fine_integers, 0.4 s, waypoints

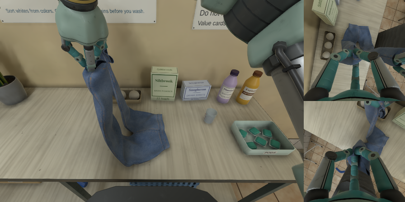R 443 167 1279, 28 26 -92, -3 -96 -28, 2, tips 0 -11 145, 9 1 147, -6 4 147. L 577 166 1279, 0 -45 -89, -71 -63 32, 2, tips 0 5 146, 2 -8 146, -14 -3 144. Base. Head 0 42. Camera 111 2 1449, 74 0 -67, 0 -100 0
44258,16654,127915,-28312,968,-3992,214,0,-1134,14539,909,119,14670,-560,368,14663,57732,16587,127918,24882,-10353,2440,187,0,453,14604,217,-757,14571,-1414,-275,14383,0,0,0,9,7317

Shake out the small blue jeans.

44101,17398,127185,-28238,983,-3963,3884,0,1594,12703,-2827,-1599,11251,2995,-1757,11114,57452,17351,127101,24362,-10111,3109,3598,0,-2400,12441,-2876,1621,11264,1783,1035,11959,-2,0,1,10,7314
